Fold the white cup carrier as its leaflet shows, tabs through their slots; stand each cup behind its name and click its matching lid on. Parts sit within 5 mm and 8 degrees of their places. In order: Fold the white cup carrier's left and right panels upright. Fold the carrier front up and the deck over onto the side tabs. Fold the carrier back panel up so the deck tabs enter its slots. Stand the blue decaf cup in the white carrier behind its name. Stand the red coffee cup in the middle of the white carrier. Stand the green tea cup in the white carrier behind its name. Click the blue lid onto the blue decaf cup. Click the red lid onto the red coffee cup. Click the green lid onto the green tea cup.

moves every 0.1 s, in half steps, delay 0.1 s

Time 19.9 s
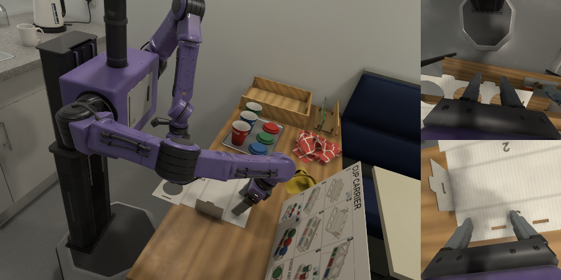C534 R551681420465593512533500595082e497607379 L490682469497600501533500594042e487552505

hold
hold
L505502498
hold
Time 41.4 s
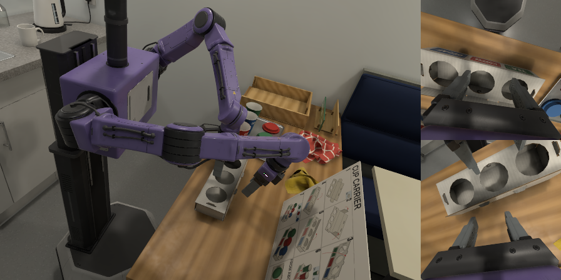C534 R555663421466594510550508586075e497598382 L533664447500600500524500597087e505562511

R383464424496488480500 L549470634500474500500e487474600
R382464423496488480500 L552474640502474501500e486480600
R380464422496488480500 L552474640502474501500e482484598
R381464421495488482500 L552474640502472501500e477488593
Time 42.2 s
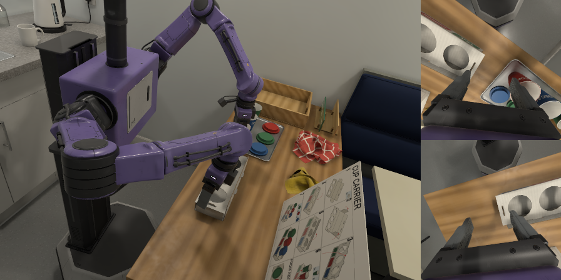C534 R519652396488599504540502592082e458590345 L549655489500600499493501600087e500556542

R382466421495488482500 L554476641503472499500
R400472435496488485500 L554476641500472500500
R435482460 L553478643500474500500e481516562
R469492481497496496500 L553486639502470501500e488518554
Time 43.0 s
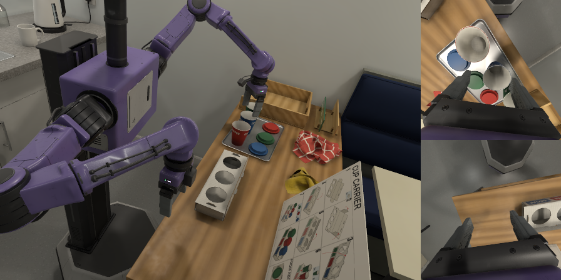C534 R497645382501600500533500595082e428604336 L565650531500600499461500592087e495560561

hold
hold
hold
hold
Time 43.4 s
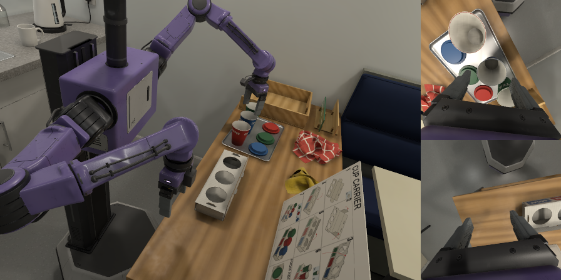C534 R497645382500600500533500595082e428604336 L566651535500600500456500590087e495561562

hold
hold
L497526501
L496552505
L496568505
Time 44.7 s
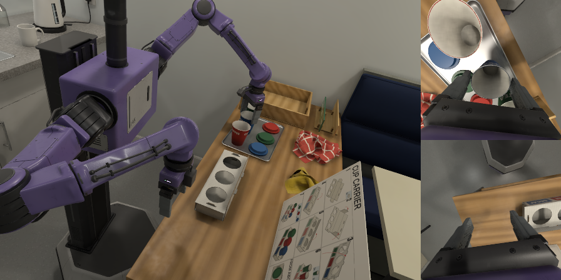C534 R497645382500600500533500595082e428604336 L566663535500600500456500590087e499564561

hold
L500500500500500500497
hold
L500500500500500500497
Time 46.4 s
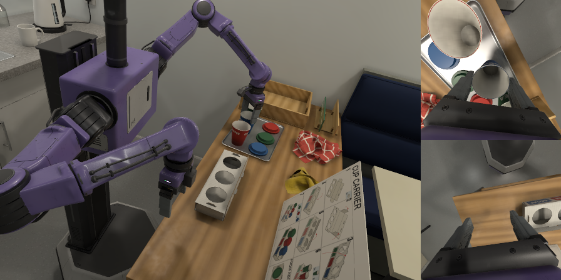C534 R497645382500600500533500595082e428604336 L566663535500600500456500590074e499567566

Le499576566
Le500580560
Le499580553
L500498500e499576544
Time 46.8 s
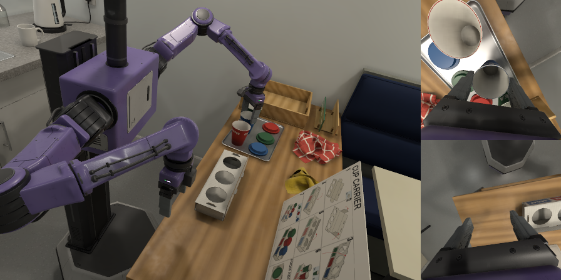C534 R497645382500600500533500595082e428604336 L566663535500600500456499590073e499579577

L501468503e493550532
L501426503e487514518
L499386497e483480503
L495366487e484460492
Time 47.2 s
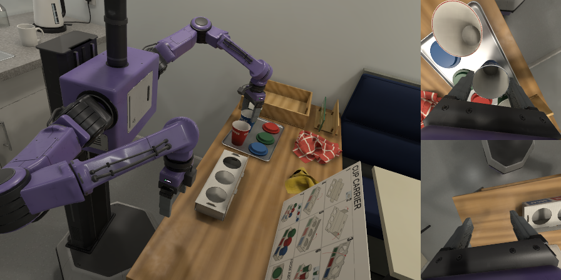C534 R497645382500600500533500595082e428604336 L566659536500600500456500590073e498588582

L489372464
L482388436
L472424407
L465458383e518450449
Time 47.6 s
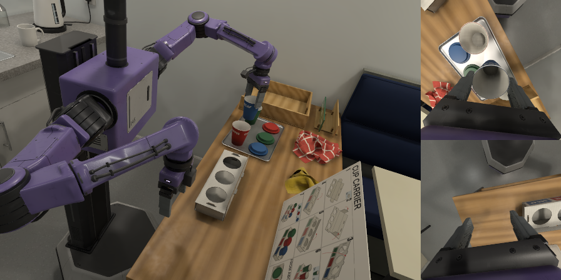C534 R497645382500600500533500595082e428604336 L565639531500600500456500590073e496581580

L460486370e525458443
L458504365e530464437
L458514365e532466429
L459518363e533468423
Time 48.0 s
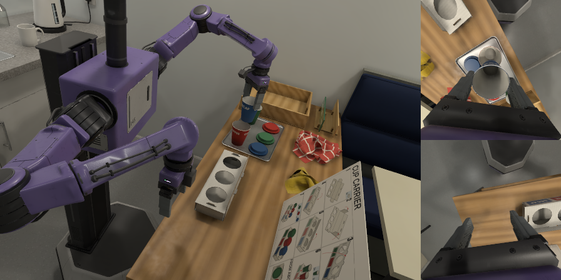C534 R497645382500600500533500595082e428604336 L559634512500600501456499590073e500573571

L457518362e533470416
L458518360e533474412
L457518362e532476406
L458518360e528482400
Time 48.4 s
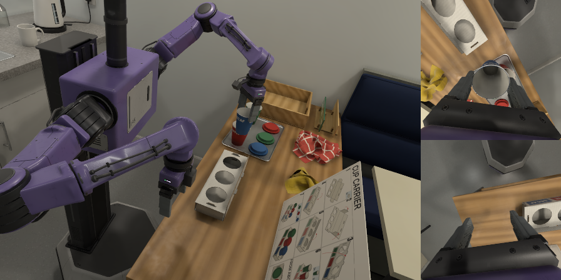C534 R497645382500600500533500595082e428604336 L553637491500600501456499590073e505568558

L458518360e525486397
L458518360e522492393
L458518360
L458518360
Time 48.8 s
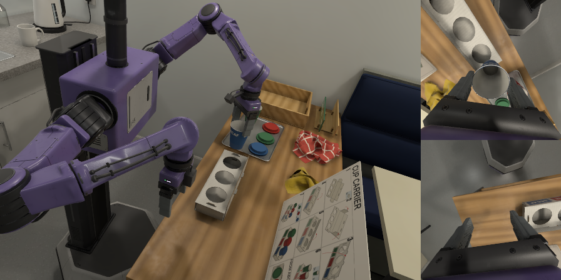C534 R497645382500600500533500595082e428604336 L546639470500600501456499590073e509565542

L459518363e509506384
L458518360e504514385
L460518361e501522383
L458518360e493528381
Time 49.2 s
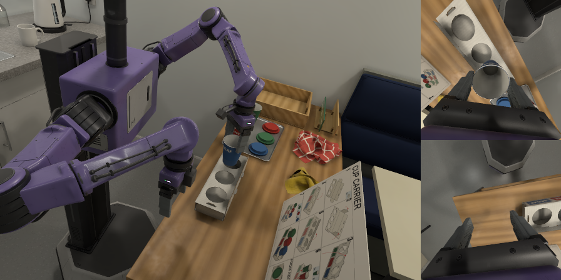C534 R497645382500600500533500595082e428604336 L540642448500600501456499590073e511565523

L460518361e490536382
L459516363e487546383
L467514389e487542407
L479508428
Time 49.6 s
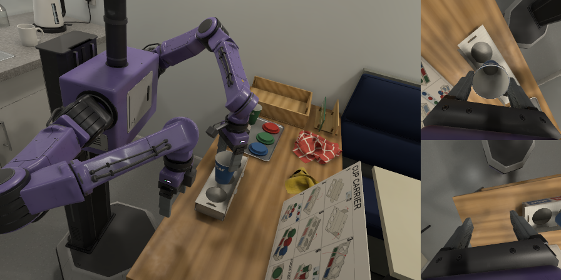C534 R497645382500600500533500595082e428604336 L533645426500600501456499590073e510570504

L490504464
hold
hold
hold
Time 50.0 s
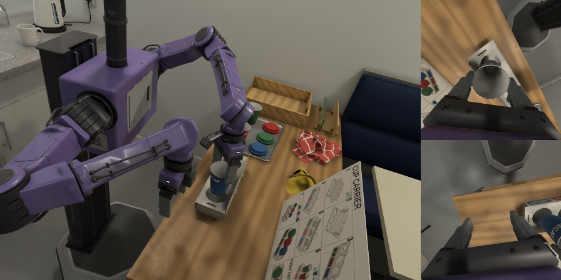C534 R497645382500600500533500595082e428604336 L530646417500600501456499590073e508574496

hold
L498530499
L496558498
L496582498
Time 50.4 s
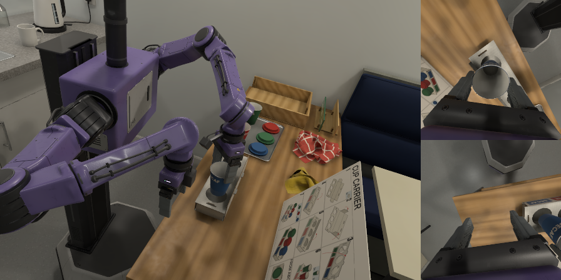C534 R497645382500600500533500595082e428604336 L530646417500600500456500590073e508574496

L498586499e516534490
L500572500
L499552502
L499532502
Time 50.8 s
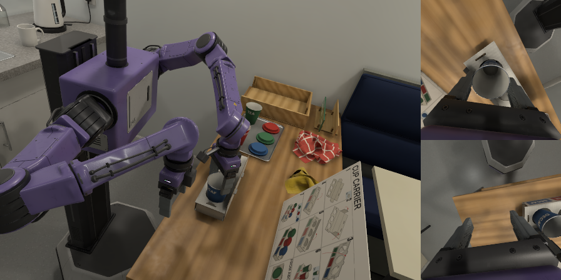C534 R497645382500600500533500595082e428604336 L530659417500600501456499590073e510579494

L499518502498500499513
hold
hold
hold
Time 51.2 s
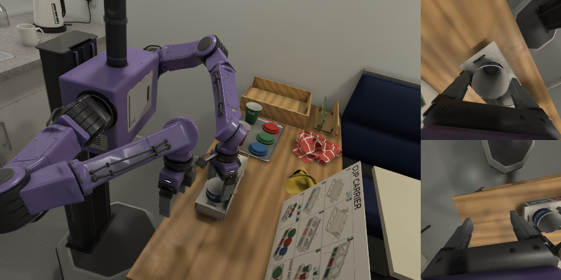C534 R497645382500600500533500595082e428604336 L530663417500600500456500590086e511581494

hold
hold
L503456508
L508416521
L517404557e498444564
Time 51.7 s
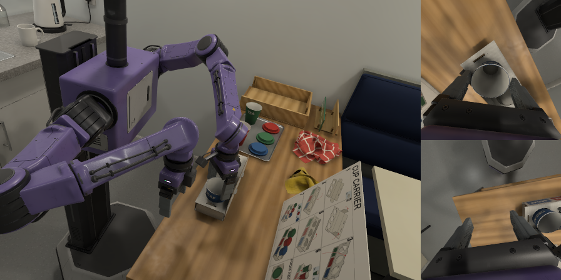C534 R497646382500600500533500595082e428604336 L530661417500600500456500590086e511580494

L524424594e509448593
L532458624e516456614
L538482638e516466623
L539496645e515476627
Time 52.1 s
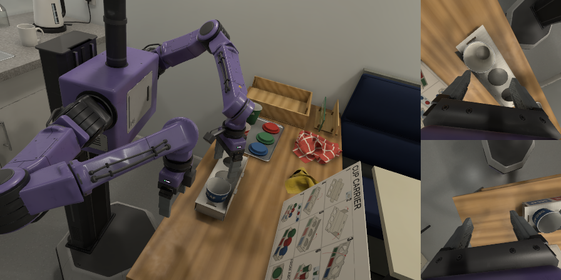C534 R497645382500600500533500595082e428604336 L534649431501600499456501590086e511571507

L540502648e510484627
L537504649e503492628
L539506650e498498625
L539506650e490504624
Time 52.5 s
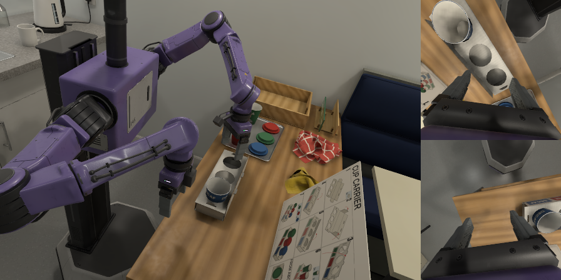C534 R497645382500600500533500595082e428604336 L540649454500600499456501590086e513568527

L539506650e484510621
L539506650e479516618
L539506650e475522617
L539506650e471528612
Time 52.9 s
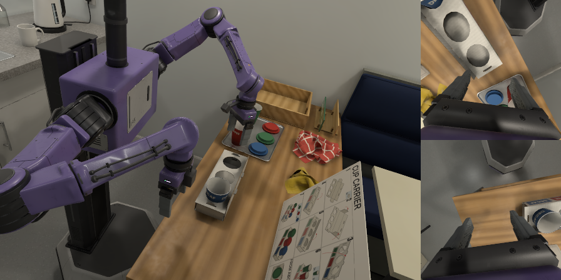C534 R497645382500600500533500595082e428604336 L547650477500600499456501590086e511569547

L539506650e467534606
L539508650e463538600
L538506642e461540590
L529506607
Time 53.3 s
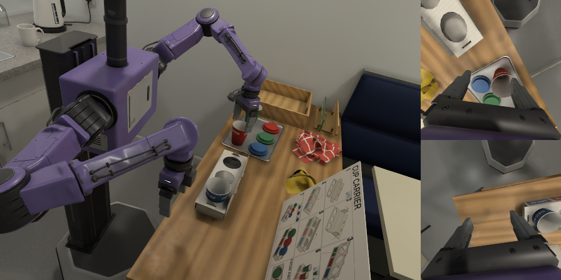C534 R497645382500600500533500595082e428604336 L553650500500600499456501590086e506574564

L517504566
hold
L503502512
hold
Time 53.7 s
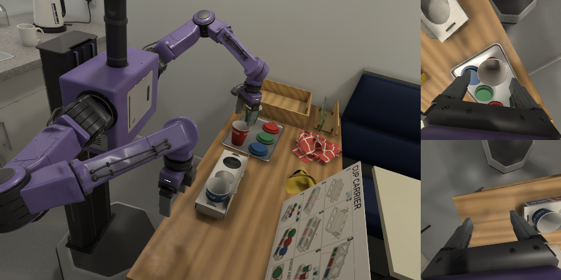C534 R497645382500600500533500595082e428604336 L556651511500600499456501590086e502578573

L501500503
hold
hold
L496526503
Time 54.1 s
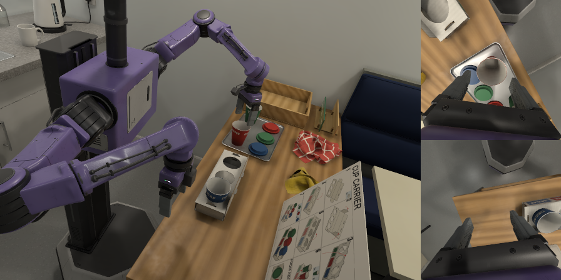C534 R497645382500600500533500595082e428604336 L556651511500600500456500590086e502578573

L494552504
L493566505
L498564504e514524502
L499546502
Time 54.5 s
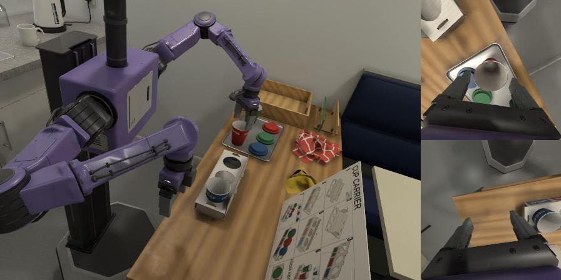C534 R497645382500600500533500595082e428604336 L555658512500600500456500590086e503579573

L500528500
hold
hold
hold
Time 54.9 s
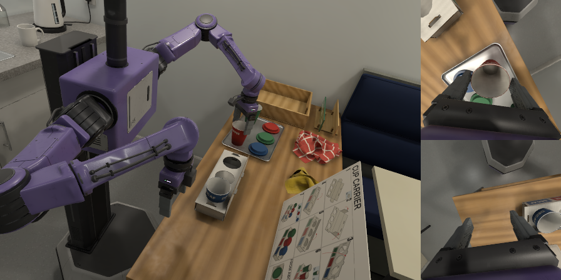C534 R497645382500600500533500595082e428604336 L555663512500600500456500590086e504582573

L500500500500500500497
hold
L500500500500500500497
hold
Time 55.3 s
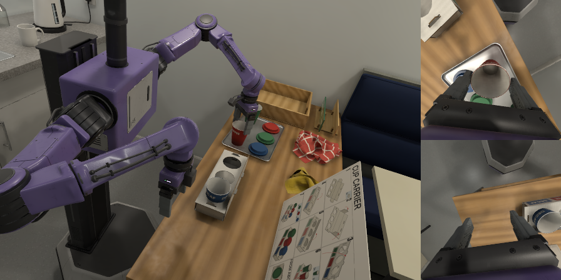C534 R497645382500600500533500595082e428604336 L556663512500600500456500590080e504582573

L500500500500500500497
hold
L498500499500500500497
hold
hold
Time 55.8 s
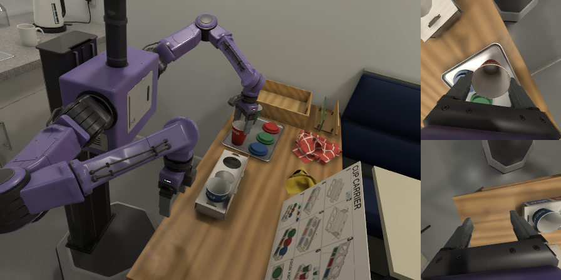C534 R497645382500600500533500595082e428604336 L556663512500600500456500590076e504582573

hold
L496458485500500500497
L492420465
L484404430e500450458
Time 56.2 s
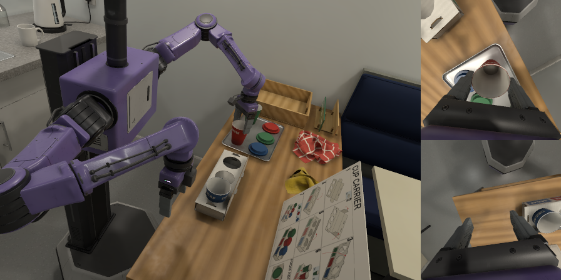C534 R497645382500600500533500595082e428604336 L555660511500600500456500590075e504581573

L473416398e513448435
L467442374e525450415
L465462359e530454401
L464476354499500502497e530462390
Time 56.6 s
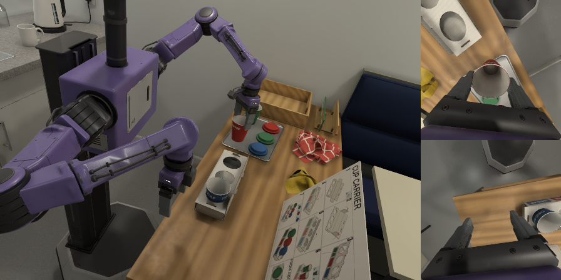C534 R497645382500600500533500595082e428604336 L551648495500600500456500590074e505573565

L463482351e528470385
L463486351e524478381
L463490349e520484379
L463492349e515490376
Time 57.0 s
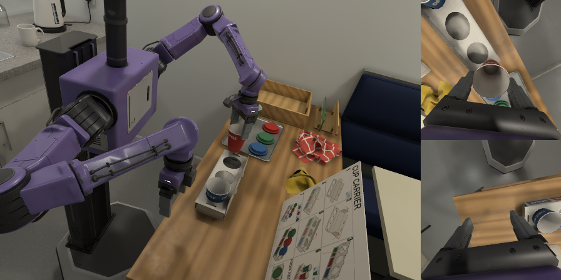C534 R497645382500600500533500595082e428604336 L546645472500600501456499590073e510567547

L462494349e509498374
L461502350e506506372
L464510358e502516379
L473514398
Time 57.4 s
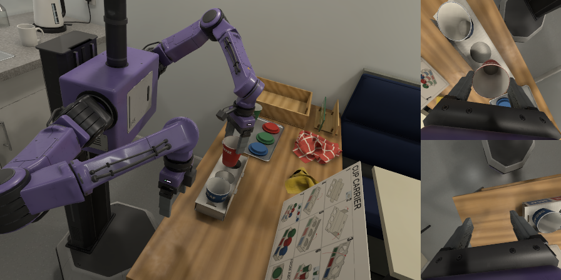C534 R497645382500600500533500595082e428604336 L540644449499600501456499590073e512566527

L486514442498500499500
hold
hold
hold
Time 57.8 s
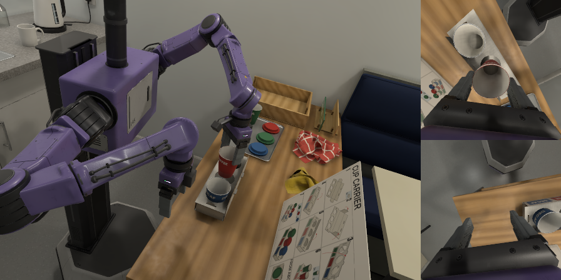C534 R497646382500600500533500595082e428604336 L537646439499600500456499590073e512568516

hold
L501500498
hold
L502504501
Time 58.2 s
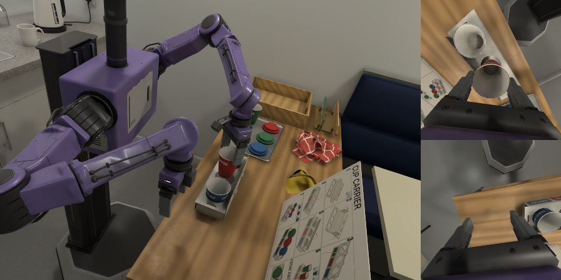C534 R497645382500600500533500595082e428604336 L537646439500600500456500590073e512568515

L502528501
L502556501
L502578501e520530490
L502586501e521534488
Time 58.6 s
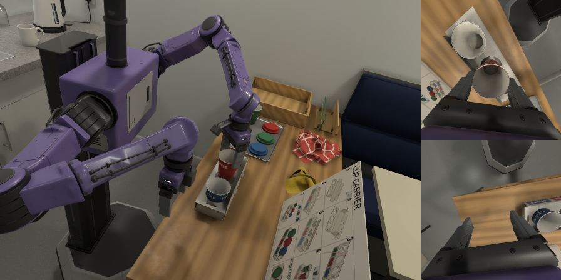C534 R497645382500600500533500595082e428604336 L538651439500600500456500590073e512569515

L500572500e518530491
L499552502
L499530502
L500516500500500500514
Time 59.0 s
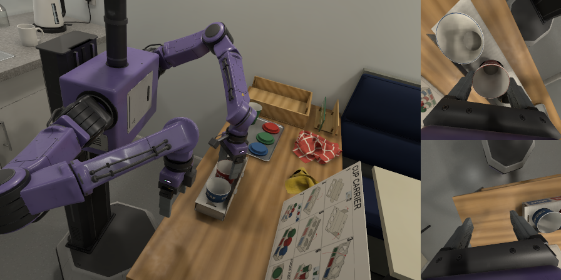C534 R497646382500600500533500595082e428604336 L538662439500600500456500590073e515574513

L500508500
hold
hold
hold
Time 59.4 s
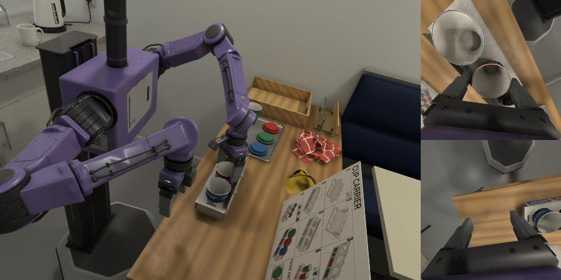C534 R497645382500600500533500595082e428604336 L538663439499600500456500590087e516575513

hold
L501458507
L506418520e484464532
L515396547e482454560
L523404577e484458583
L531432606e487470600
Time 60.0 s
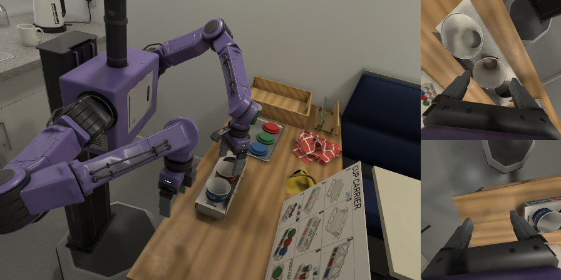C534 R497646382500600500533500595082e428604336 L539654441500600500456500590087e514571517

L538458625e489482610
L542480635e489494615
L543494638e489504615
L542502640e487512611
